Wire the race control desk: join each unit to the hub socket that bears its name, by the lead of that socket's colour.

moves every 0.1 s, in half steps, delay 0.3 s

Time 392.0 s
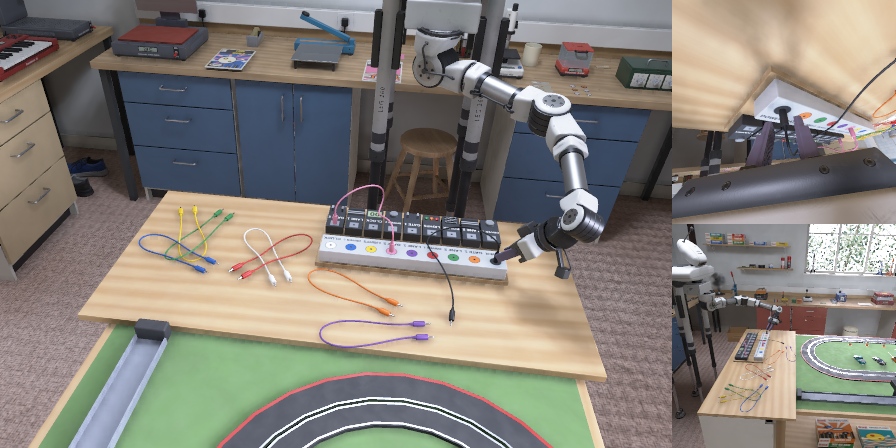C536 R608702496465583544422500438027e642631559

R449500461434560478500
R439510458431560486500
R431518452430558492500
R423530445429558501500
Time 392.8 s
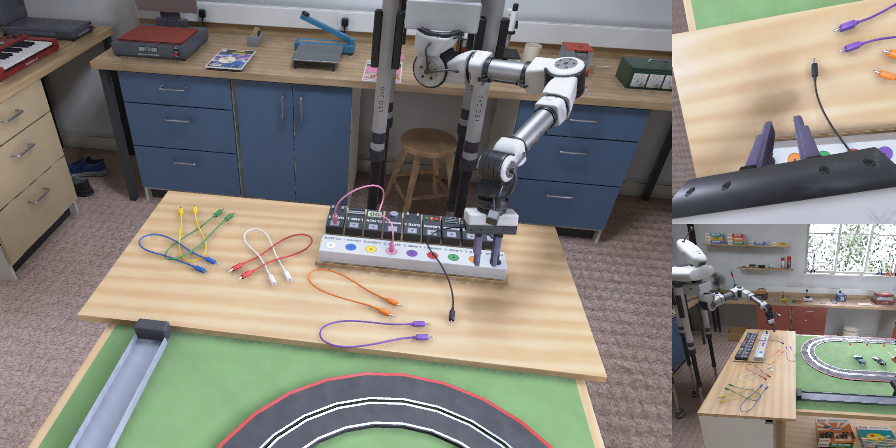C536 R588701479495592461401500512027e649623568

R476544478479504508500
R495526490
R500510496497498501500
R501502498
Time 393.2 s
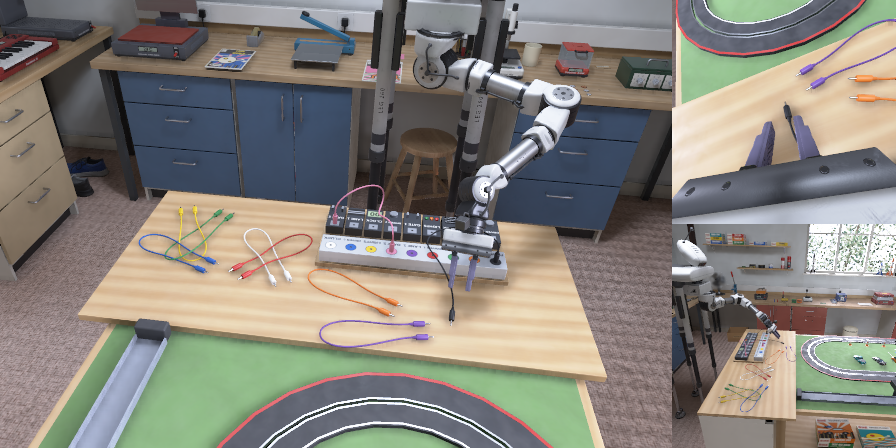C536 R576711470481572434404501529027e650643569

hold
hold
hold
R499510490514496497500
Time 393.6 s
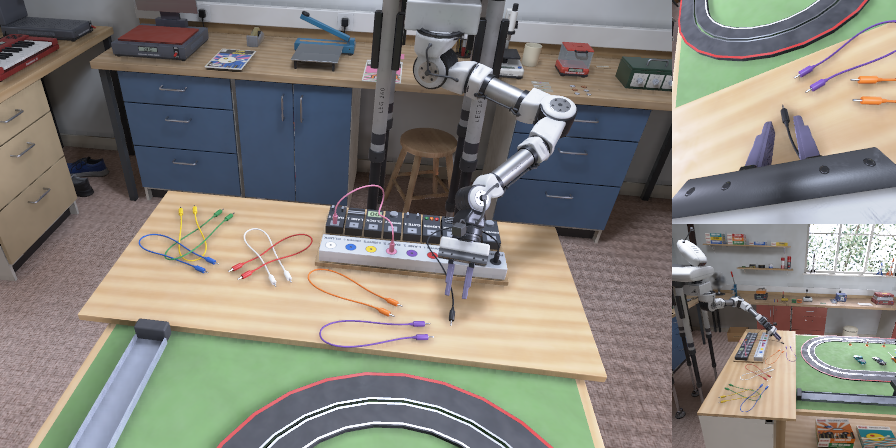C536 R575713469481571432404501528027e649645570

R496520481528494494500
R493524474536492492500
R493524477535492493500
R494522480524494496500e457476455
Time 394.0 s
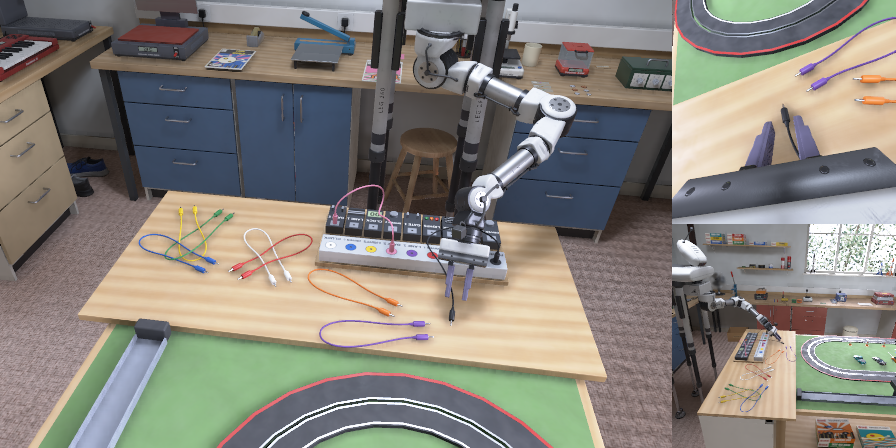C536 R575715468483577438404500526027e646642564

R495522485e472498473
R496522491
R499520497
R500514500
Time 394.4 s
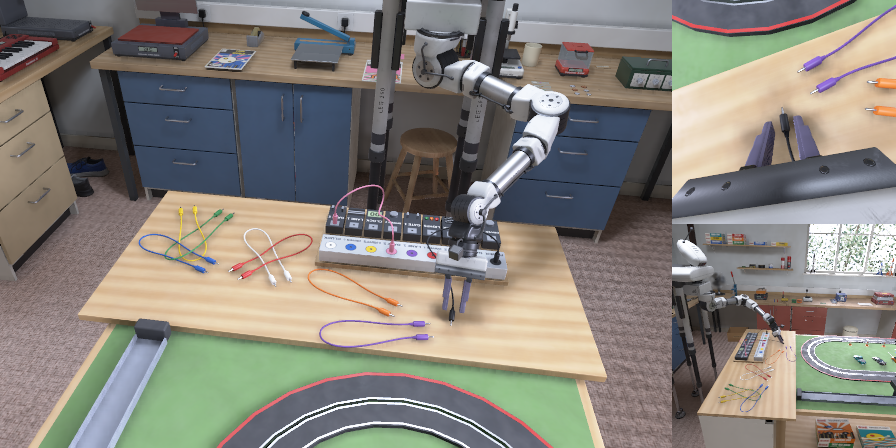C536 R573720463488587451403499522027e638637555

R500510500
R500506500
hold
hold
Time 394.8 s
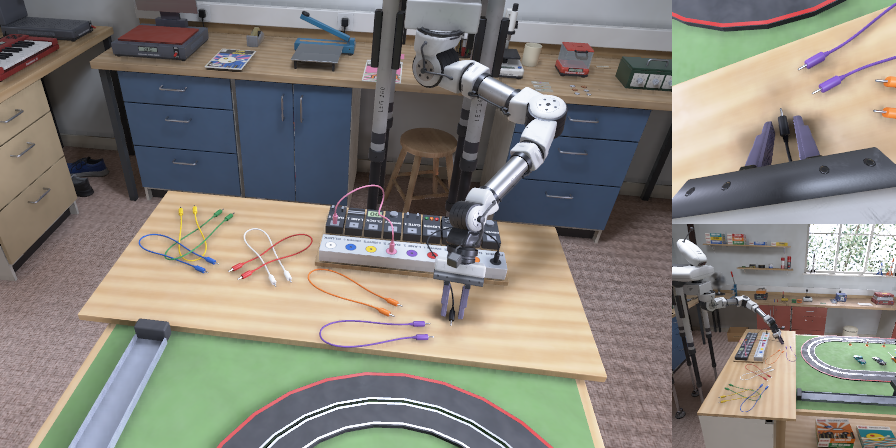C536 R573723463488586451403499522027e637639555

R500504500500500500472
hold
hold
hold
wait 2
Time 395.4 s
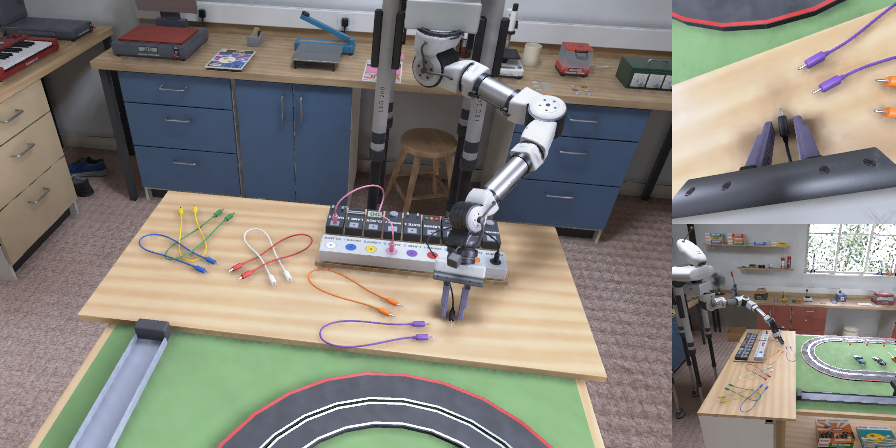C536 R573723463488586451403499522016e637640555

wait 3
R504480500
R512452503501498498500
R535414508506490499500
R562394517513478498500
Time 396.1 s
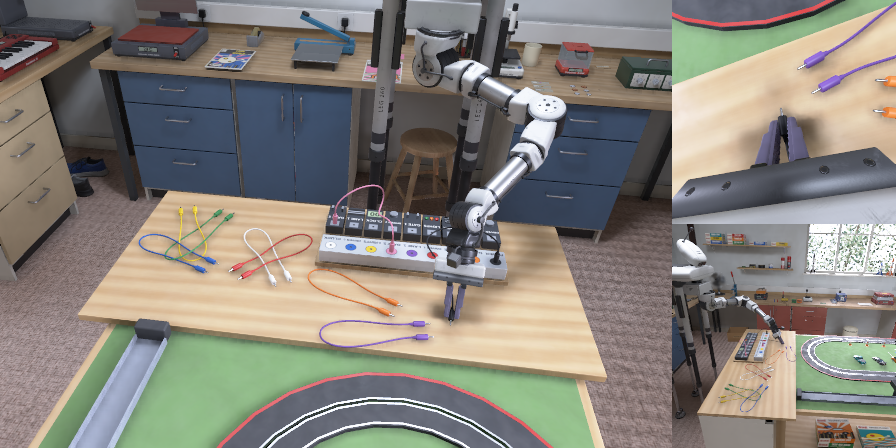C536 R573723463488586451403499522012e637639555

R584392524520464498500
R598402528527454498500
R607412533531448500500
R611416541533446504500
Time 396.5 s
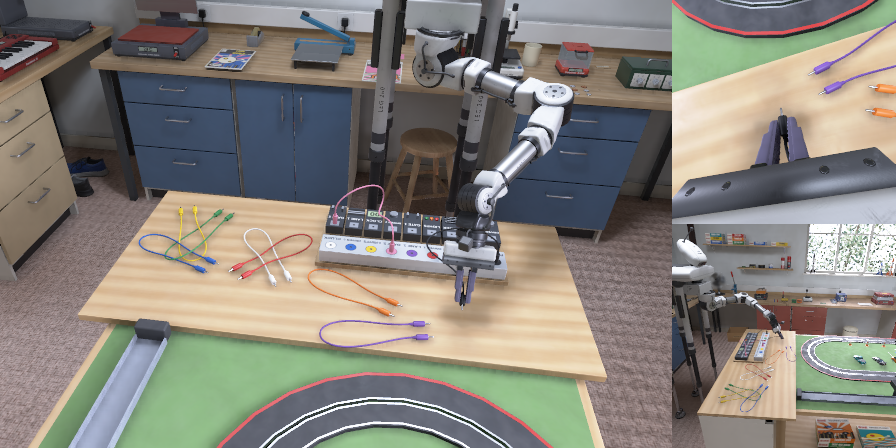C536 R582706465494589455401499513012e642626559

R613424554534442507500
R608430565533438511500
R599436580534432517500
R589442595536426522500
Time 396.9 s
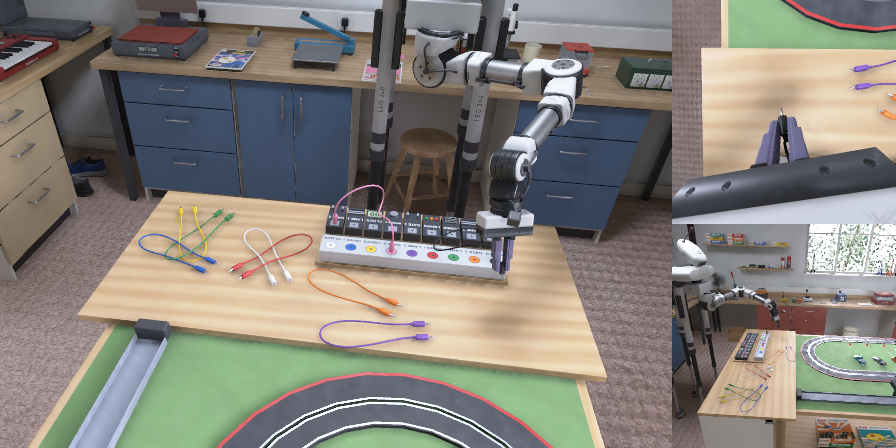C536 R603688472505596474403499477012e646615566

R569454613537422528500
R544466626534418533500
R503482631528416539500
R467498628522414544500
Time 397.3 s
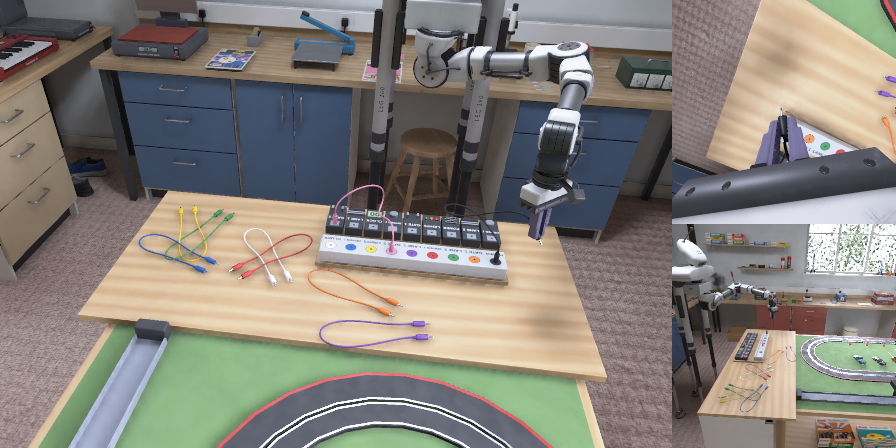C536 R622676489499600499424498435012e653609577

R430518612517416548500
R406532595510416549500
R390548571504420547500
R385560553497424543500
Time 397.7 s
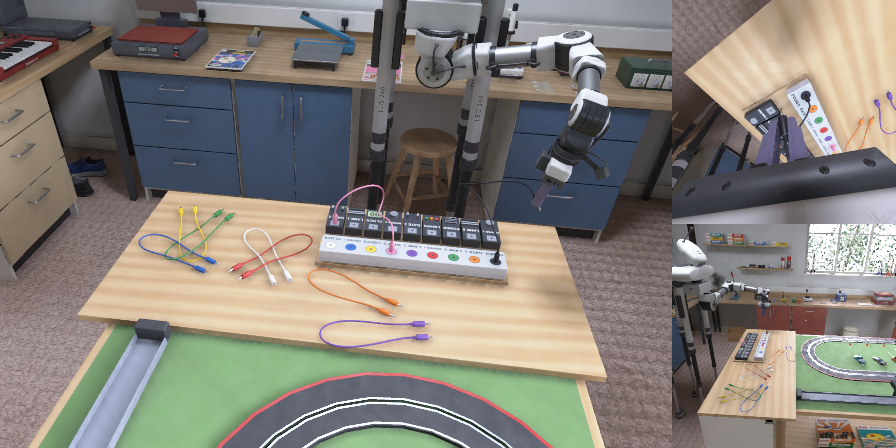C536 R621673514470595507472498404012e662611601

R386576535492430540500
R395586524488436535500
R415590515489452526500
R437590510491470518500
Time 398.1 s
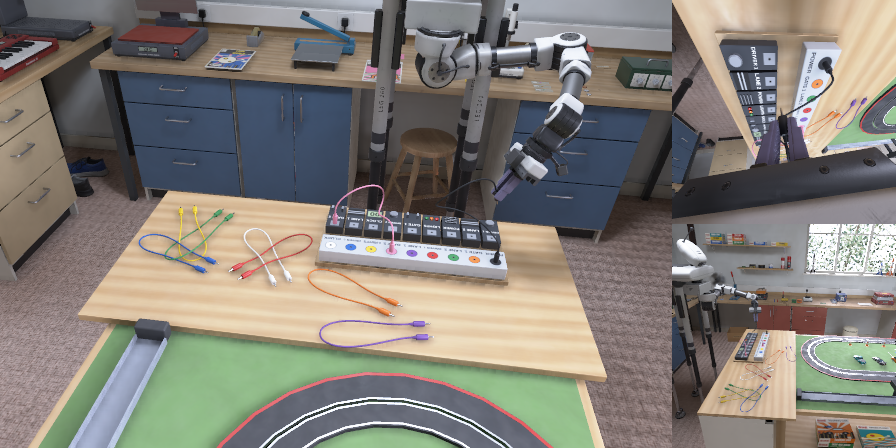C536 R600683528444582485526499403012e666620621

R462574505496486510500
R482552503
R494526501500498500500
hold
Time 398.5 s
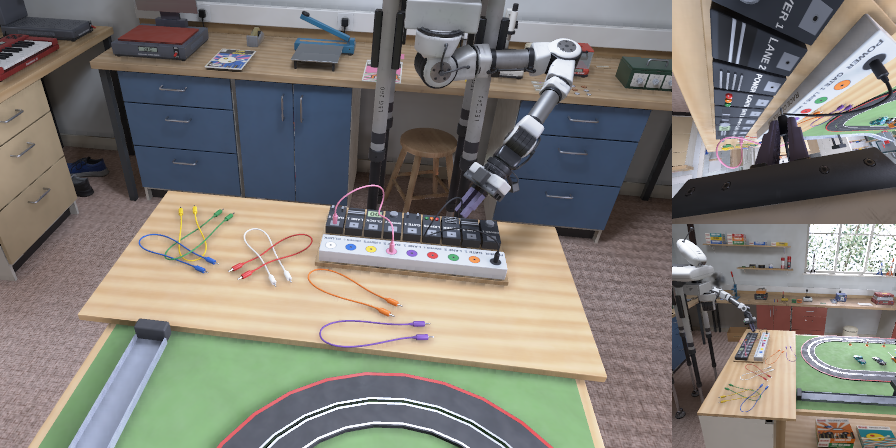C536 R585701531439570463553500415012e667627622

hold
hold
hold
hold
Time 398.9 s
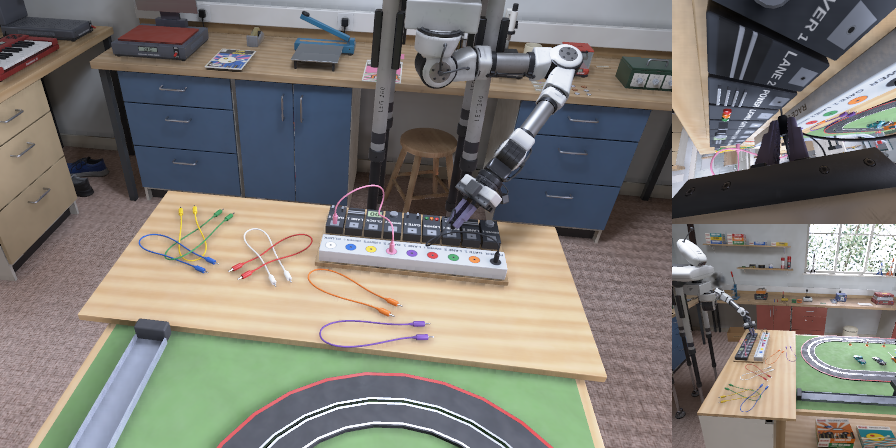C536 R584706531439570461554500416012e667627621

hold
hold
hold
hold
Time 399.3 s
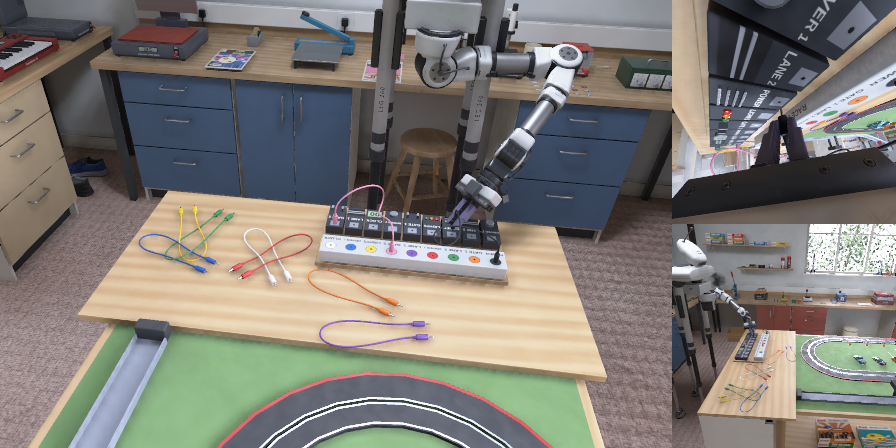C536 R584706531439570462554500416012e667627621

hold
hold
hold
hold
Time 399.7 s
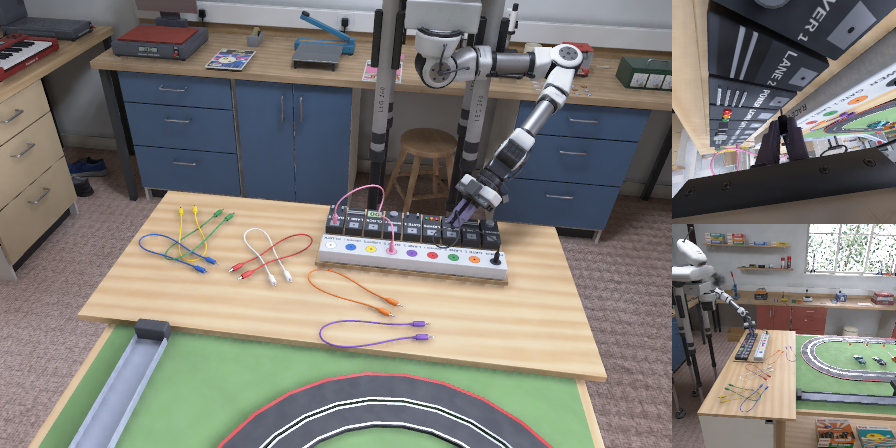C536 R584706531439570462554500416012e667627621

hold
R500504500502500497500
R502506501503500495500
R501508503
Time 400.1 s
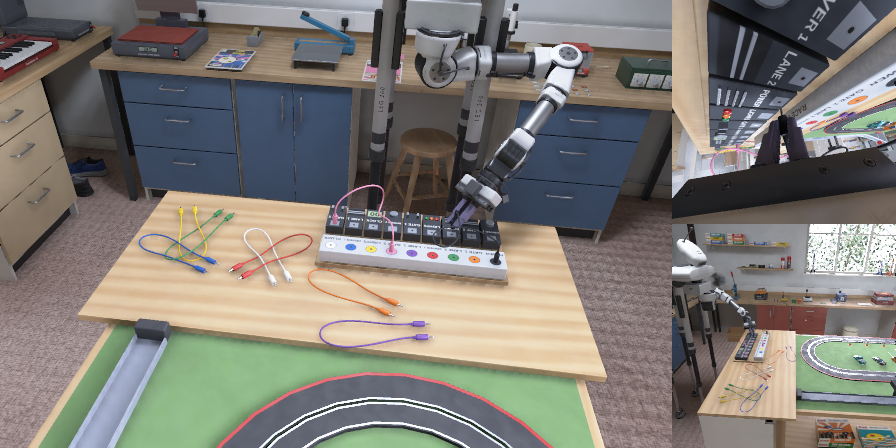C536 R584706531439570462554500416012e667627621

R501508503501500498500
R500510500
R500512500
R500512500
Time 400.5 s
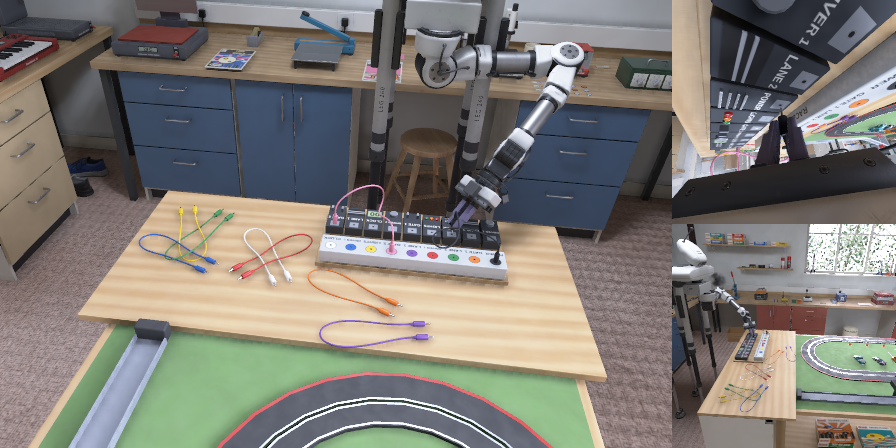C536 R584707531441572463554500416012e667625618

R500512500
hold
hold
hold
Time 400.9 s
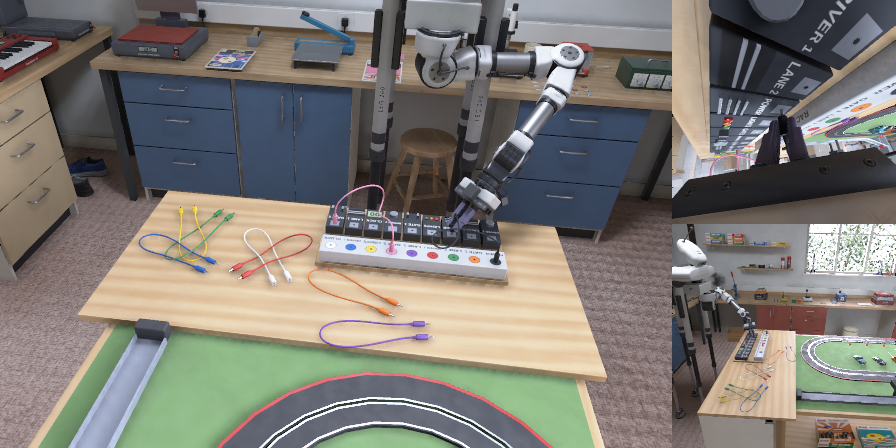C536 R584709531441571462554500416012e667626618

hold
R500514500
R500524500
R500528500
R500532500
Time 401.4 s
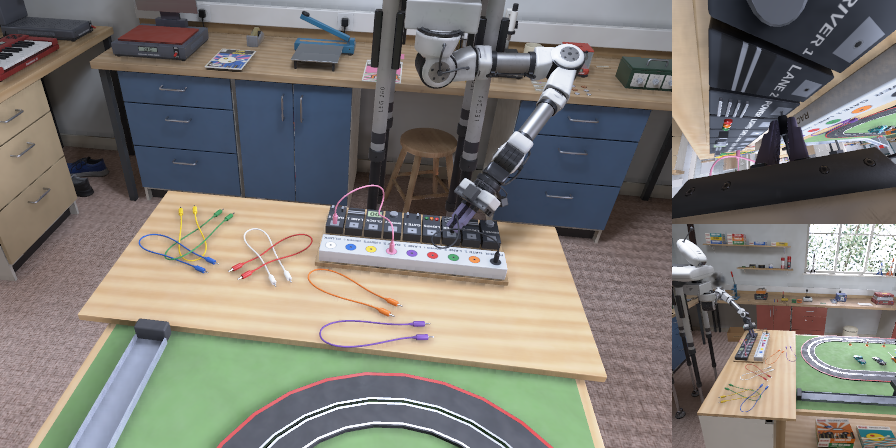C536 R584710531441571462554500416012e667626617

hold
R500522500
R500512500
R500502500
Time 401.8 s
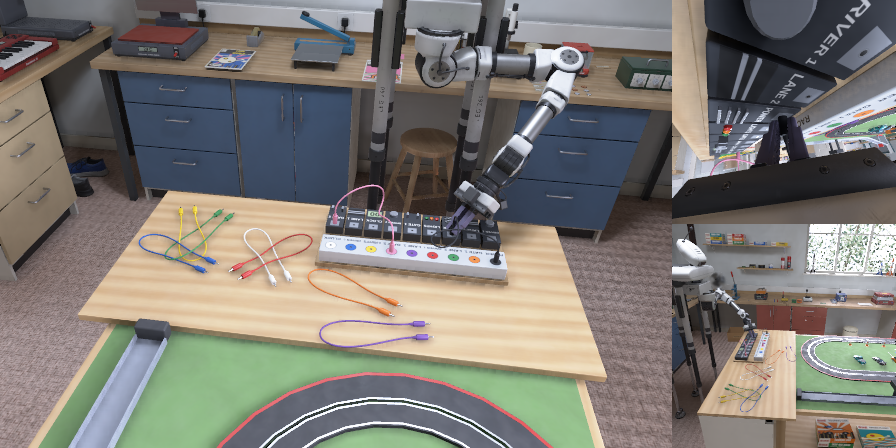C536 R584712531440570461554500416012e667629618

R500500500
R500498500
hold
hold
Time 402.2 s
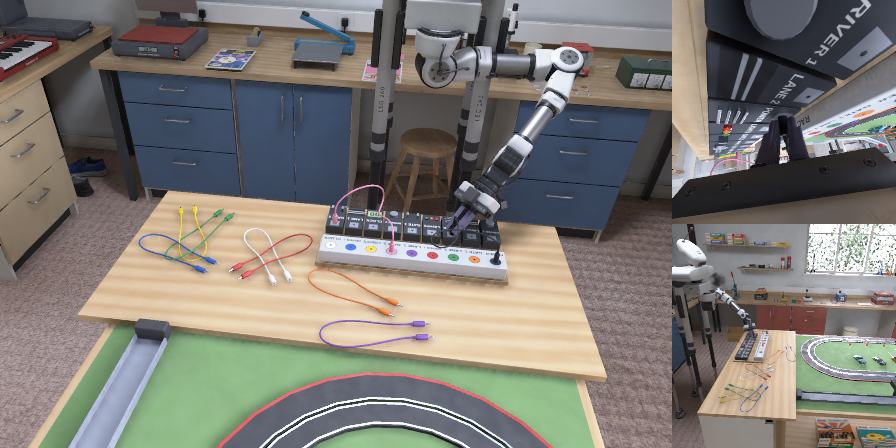C536 R584712531441571462554500416012e667627617

R500498500500500500516
hold
hold
hold
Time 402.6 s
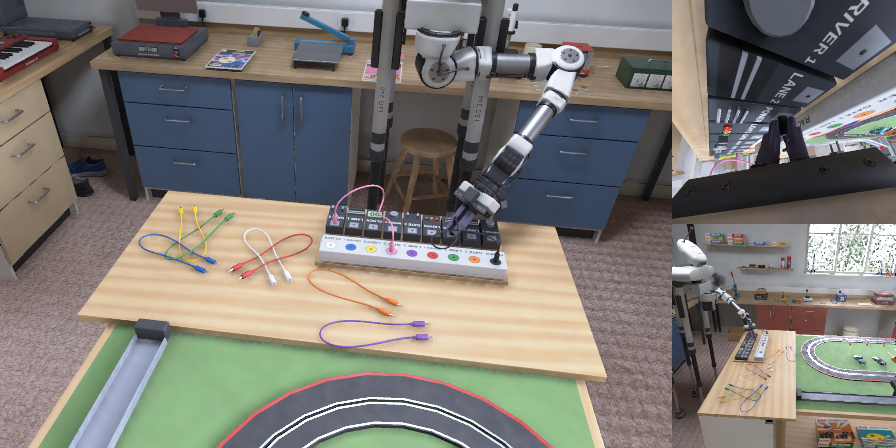C536 R584712531441572463554500416012e667627617

hold
hold
R500488500
R500464500
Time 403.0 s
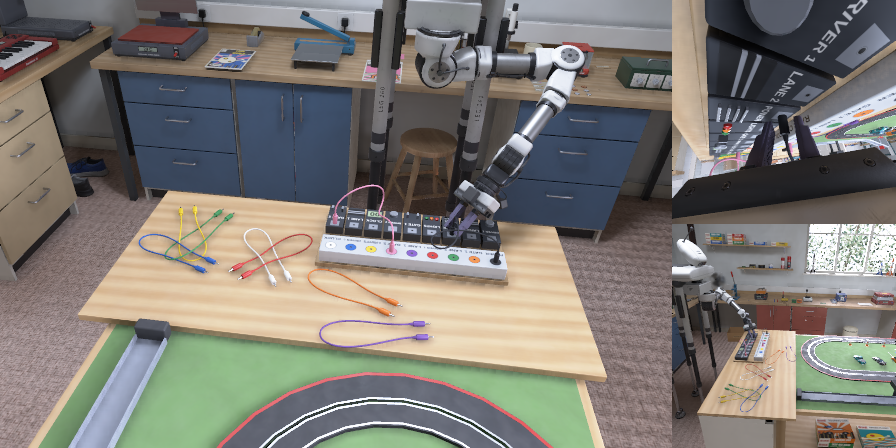C536 R584711531441572463554500416028e667627617

R497430498505506492500e494444494
R495396492512516477500e483404466
R488382478520530461500
R478386463525540445500e446376375
R466400441527546434500e434422334
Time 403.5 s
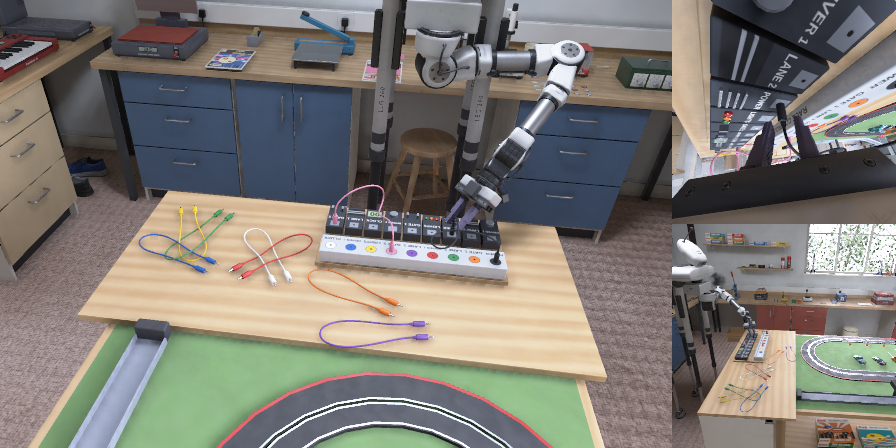C536 R583702531443575466552500414028e666616615

R456416423521548428500e416470309
R449436405515546427500e395496301
R444458392509544428500e368506307
R441484386506538430500e345504328
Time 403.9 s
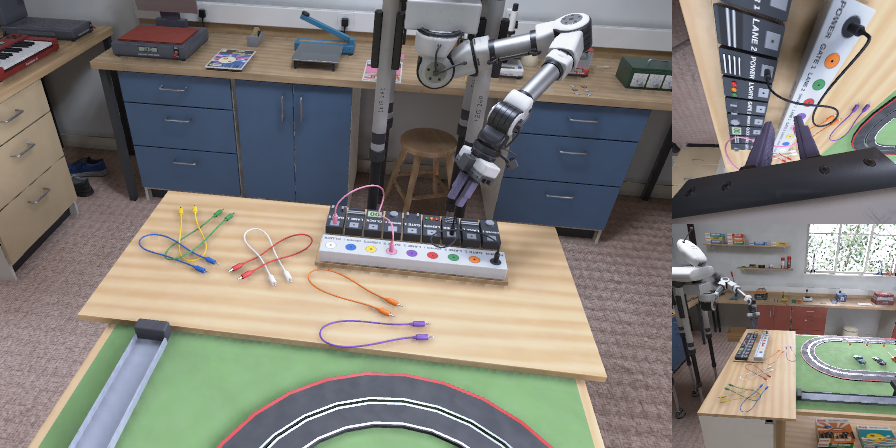C536 R579680522471595492526500403028e653599586

R440510385501532434500e331506355
R441534386495526440500
R445556388493520446500
R451572394493514451500
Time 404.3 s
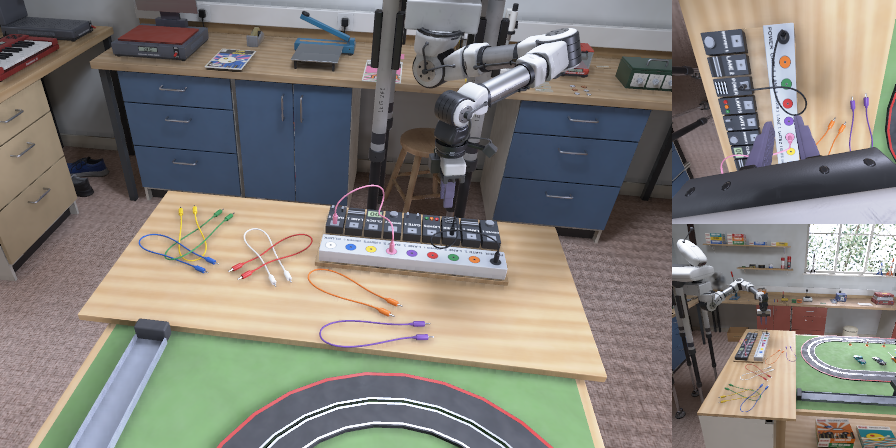C536 R567673502518598500497501400028e624599551

R453582398492506455500
R457588403492502460500
R461594407493502465500
R469598417494502472500
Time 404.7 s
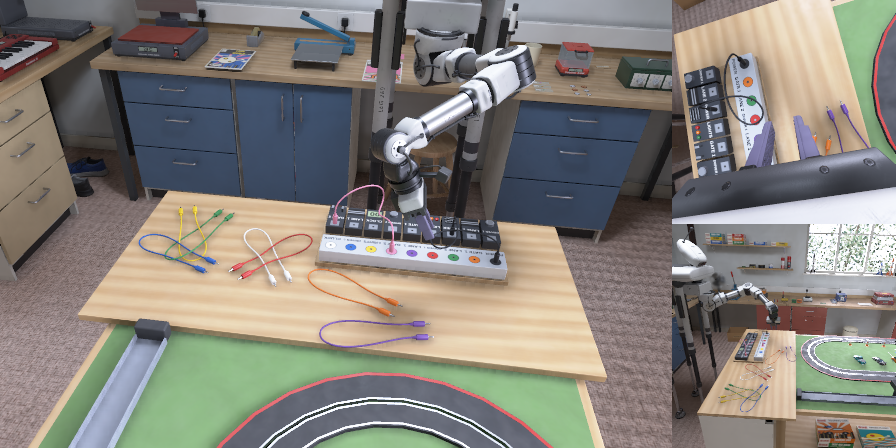C536 R556683480551586493485501401028e592609535

R478600432496502481500
R490592451495502490500
R499572471
R505546484
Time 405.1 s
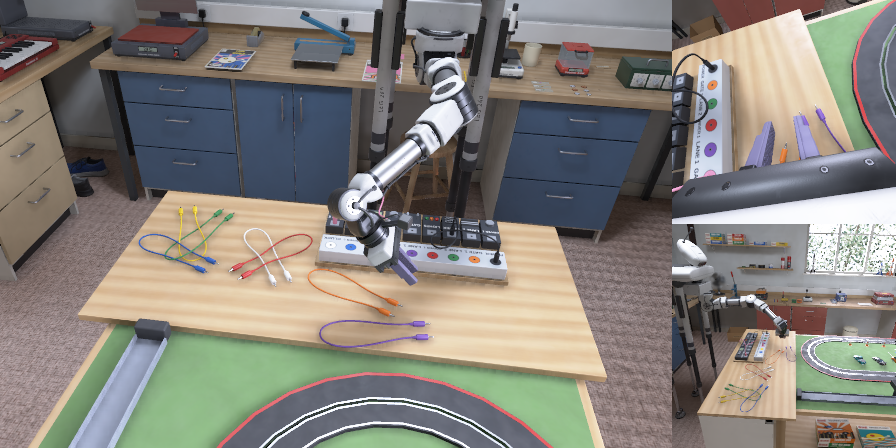C536 R548701463568573491485501401028e563631532

R507524493
hold
hold
hold
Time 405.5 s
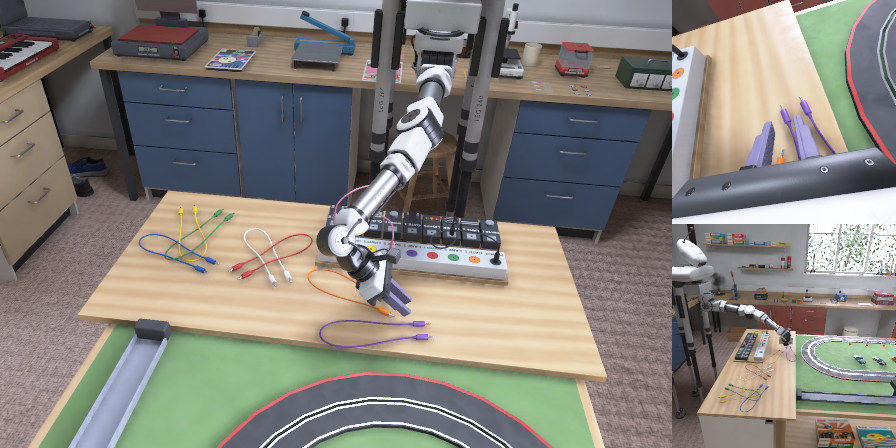C536 R547713458570571489485500401028e555642534

hold
R524516496
R544532494503500499500
R544540494
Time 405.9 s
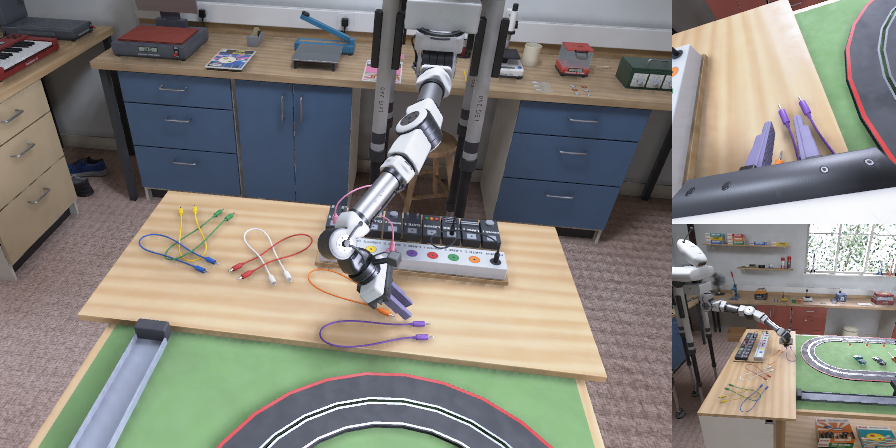C536 R547714458570571489484499401028e555642534

R524534496
R510526499
R504520500
R501514498
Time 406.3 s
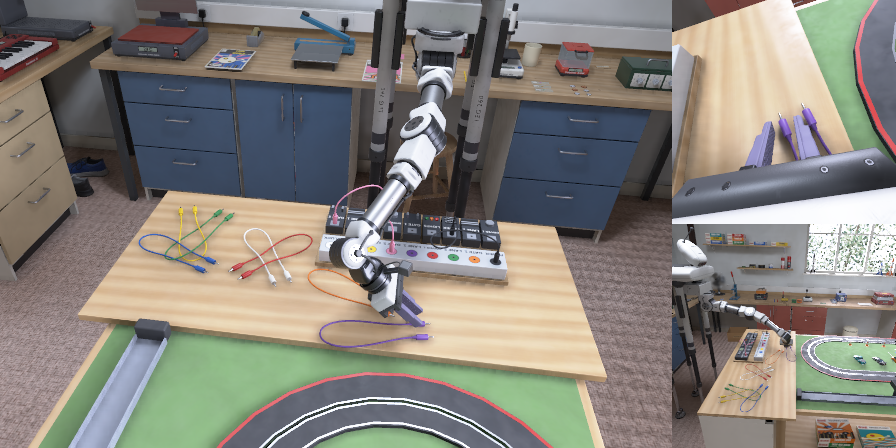C536 R554720457570571490484501401028e558645534

R498512499
hold
hold
hold
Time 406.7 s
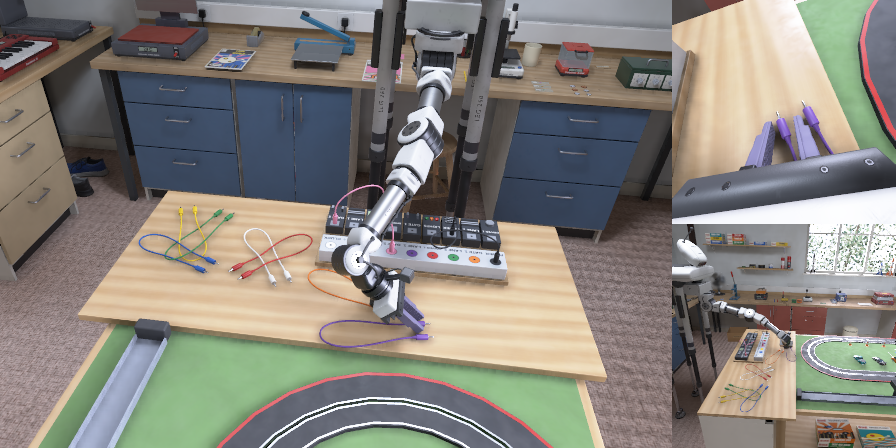C536 R555723456570571490485501401027e556648535

R500506500500500500473
hold
hold
R499506502
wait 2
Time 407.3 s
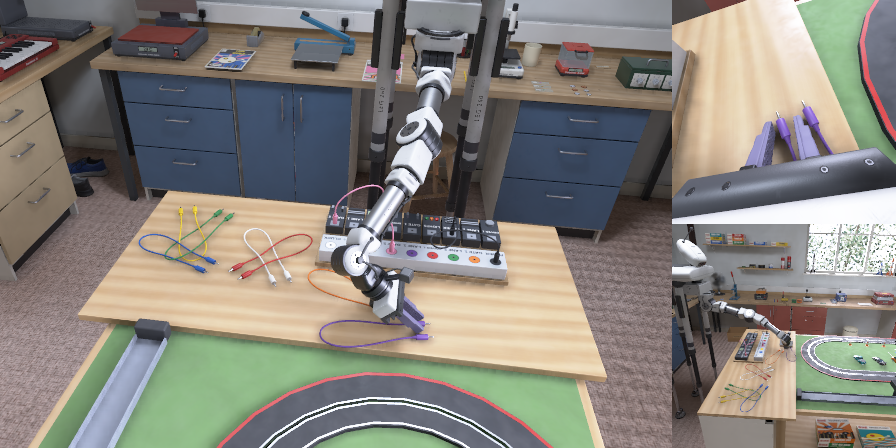C536 R554723456570570489485500401016e556649535

hold
hold
R500492504502504501500
R500478504502508501500
R498454499502512501500
